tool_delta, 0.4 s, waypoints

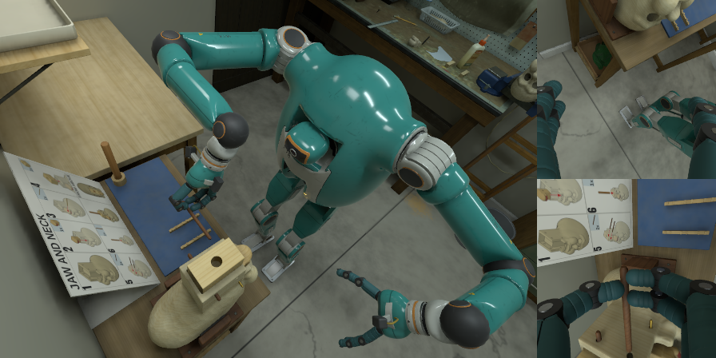R -77 617 328, -35 89 -31, 67 47 58, 1, tips 0 -11 130, 12 8 131, -12 8 131. L 312 654 129, -54 80 24, -8 -33 94, 126, tips 0 75 145, 12 -74 147, -12 -74 147. Base. Camera 1620, 16 80 57, 98 -20 0

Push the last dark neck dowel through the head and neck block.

R494500500500500500499t500508495i500494497m500493496 L500500499500501500500 B500500500
